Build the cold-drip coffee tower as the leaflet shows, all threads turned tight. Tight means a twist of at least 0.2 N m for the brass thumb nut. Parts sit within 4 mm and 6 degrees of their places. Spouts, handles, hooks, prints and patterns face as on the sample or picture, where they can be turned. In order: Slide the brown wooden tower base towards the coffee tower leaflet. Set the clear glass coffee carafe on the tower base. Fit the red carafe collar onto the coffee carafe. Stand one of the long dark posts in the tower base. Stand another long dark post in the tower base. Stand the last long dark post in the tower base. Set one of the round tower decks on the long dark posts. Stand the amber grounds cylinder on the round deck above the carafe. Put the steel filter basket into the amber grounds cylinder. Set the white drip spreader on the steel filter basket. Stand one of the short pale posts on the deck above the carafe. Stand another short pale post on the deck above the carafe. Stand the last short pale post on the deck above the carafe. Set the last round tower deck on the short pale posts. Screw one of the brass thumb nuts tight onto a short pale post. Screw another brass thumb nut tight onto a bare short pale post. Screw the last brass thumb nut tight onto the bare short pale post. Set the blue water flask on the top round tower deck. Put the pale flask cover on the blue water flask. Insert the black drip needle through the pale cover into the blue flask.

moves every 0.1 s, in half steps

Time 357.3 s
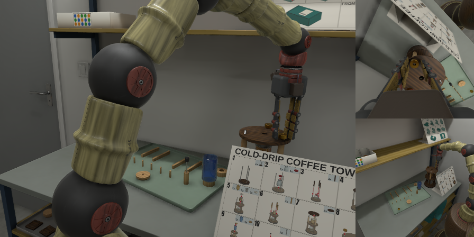C516 R588573465500600501407501464037e510477396

R499494498499386498500e508500509
R497496499499386498500
R496496498501386497500
R497500495499386498500
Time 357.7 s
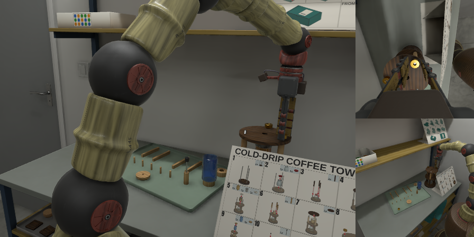C516 R588573465500600501463501407037e510476397

R498496497499386498500
R499494498499386498500
R497496499501386497500
R497496499501386497500
